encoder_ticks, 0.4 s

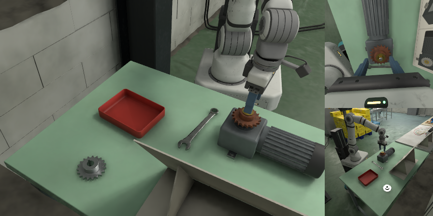R joints -12 4 113 -2 63 120, 465 75 159, 1 -4 -100, 96 -29 2, 60. Torso joints 401. Camera 1118 -13 686, -72 -18 -67, -26 97 1
1915,2091,3337,2020,2763,3413,60,401

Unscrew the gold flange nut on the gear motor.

1929,2101,3344,2049,2752,3532,60,401
